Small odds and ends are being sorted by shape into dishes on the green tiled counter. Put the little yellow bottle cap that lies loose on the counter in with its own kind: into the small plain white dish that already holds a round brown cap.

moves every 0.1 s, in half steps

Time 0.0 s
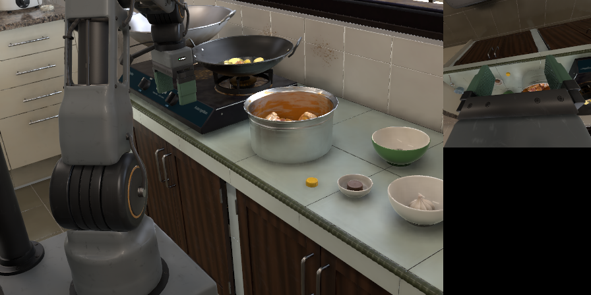C526 R470599528501600500444501583094e457521448

hold
R514508503500498500500
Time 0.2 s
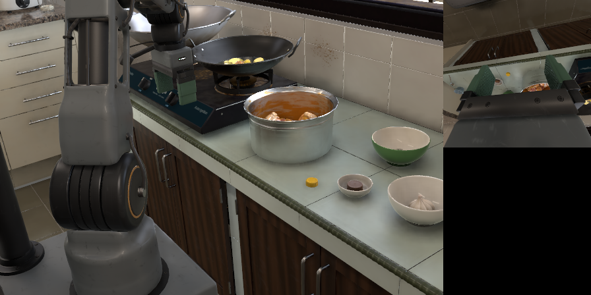C526 R471599528501600500444501583094e457521448

R535520507502496499495
R559534513503494497500
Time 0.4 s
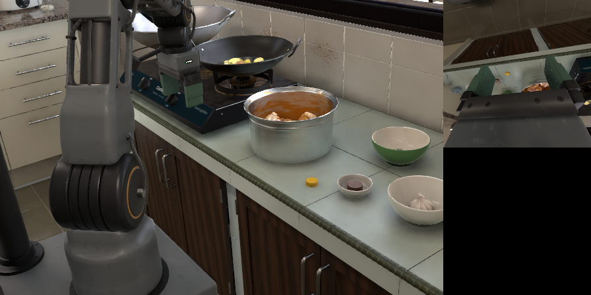C526 R475602529501600500443500582092e459522450

R576544517503490497490
R585550518503490497500
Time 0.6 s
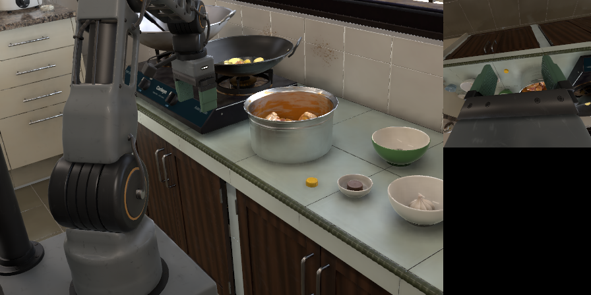C526 R484607530502600501440500580084e461523453

R589554518503490497495
R592554519505488496500
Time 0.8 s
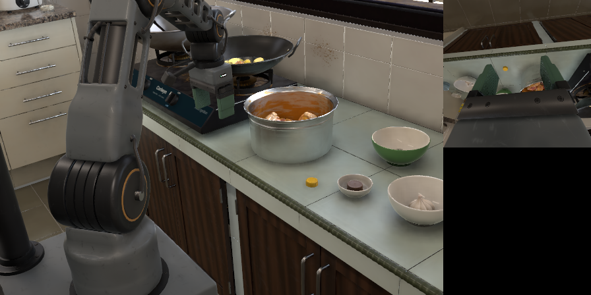C526 R493613532503600502437500577079e466526457

R587554519505488496494
R587556519505488496500
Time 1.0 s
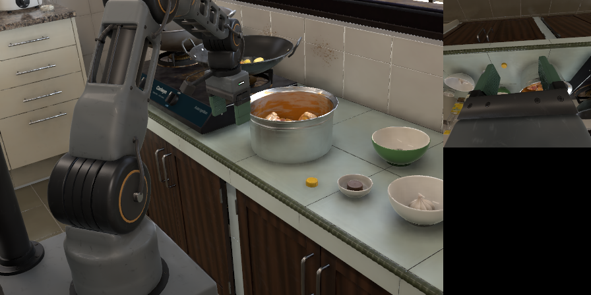C526 R502619534504600504433499575073e470530460

R587558519503488497495
R590558520505488496500
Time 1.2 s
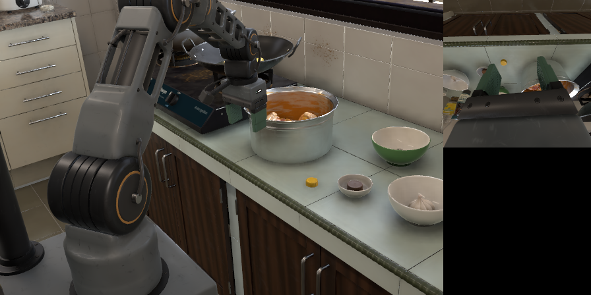C526 R512625536504600505430499571068e475535464

R587558519505488496495
R585560518504488494500
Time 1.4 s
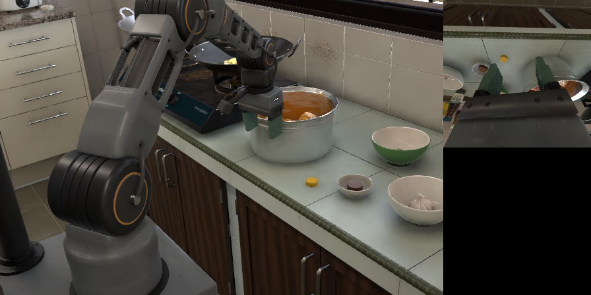C526 R519630537505600507428499569063e480540468

R581562519504490494495
R581566519505490496500
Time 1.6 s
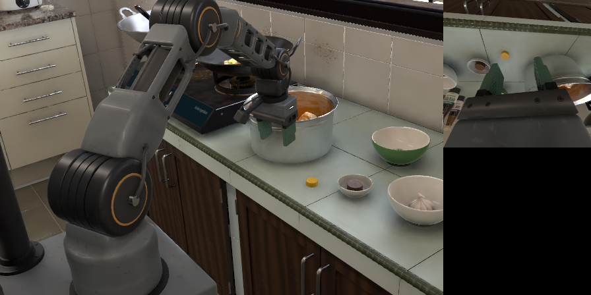C526 R529638539507599508425500566058e485546471

R580568518503490497500
R573566516503490497500
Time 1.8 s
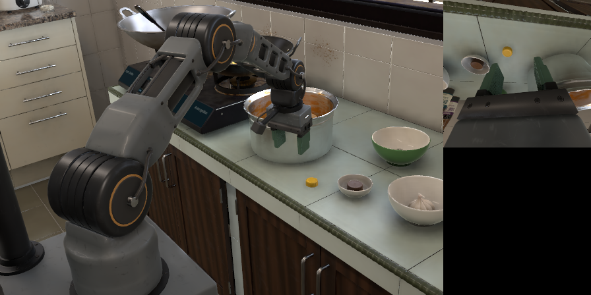C526 R538645541507599509422500563058e490554473

R564560515503492497500
R552554512503494497500
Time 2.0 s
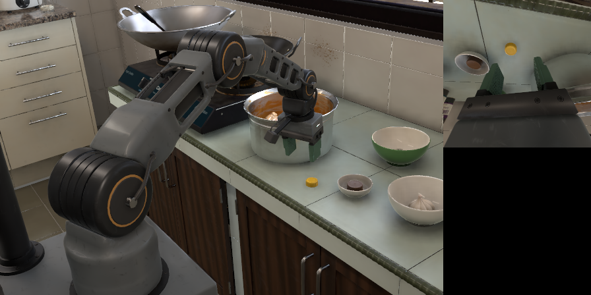C526 R543650542508599510421500561058e494562475

R540546510
R524528506502500499500
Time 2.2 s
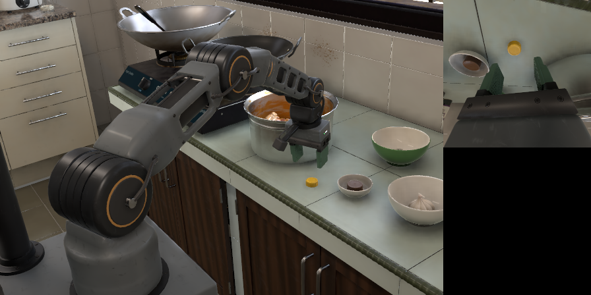C526 R548656543508599511420500560058e497569476

R510510503
hold
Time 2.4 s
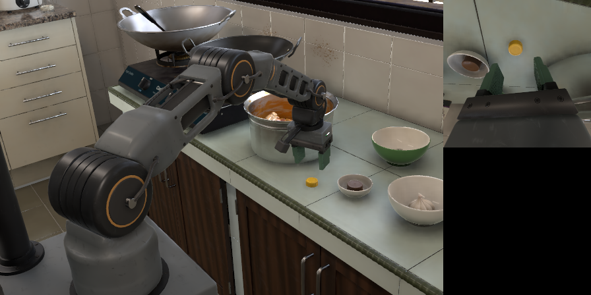C526 R549656543508599511420500560058e498571476

hold
R501504502
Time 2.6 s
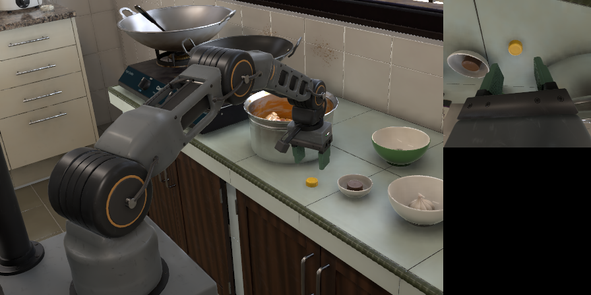C526 R549656543508599511420500560058e498571476

R501516504
R504530505
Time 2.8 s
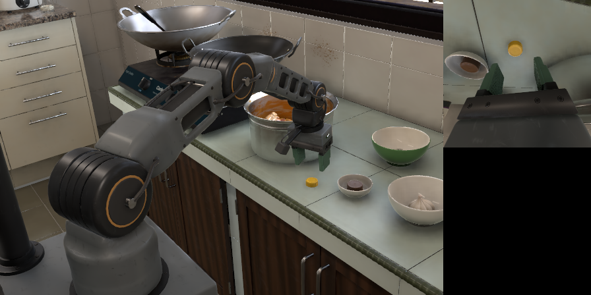C526 R549658543508599511420500560058e498572476

R506538504
R505542502
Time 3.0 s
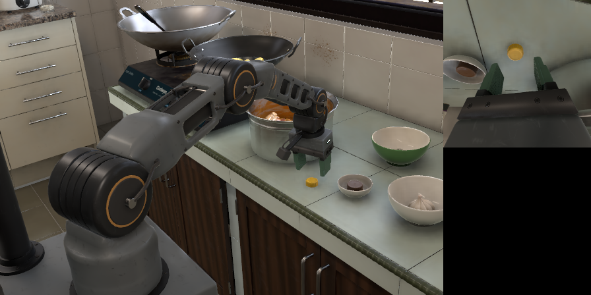C526 R549663544508599511420500560058e498576477

R503538503
R501532504500502500500
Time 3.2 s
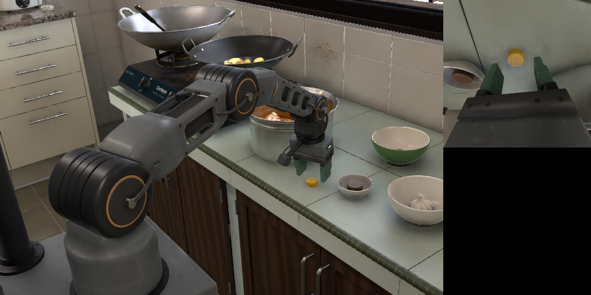C526 R550667544508599511420500560058e499580478

R501524502
R500520500
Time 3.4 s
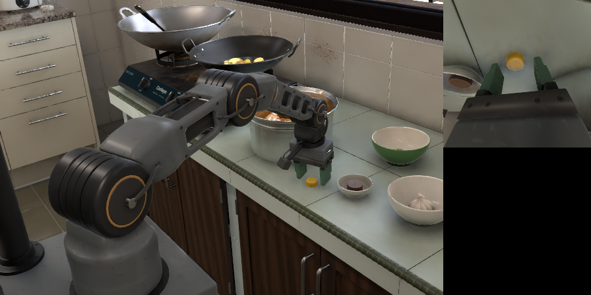C526 R550669544508599511421500561058e499582478

hold
hold
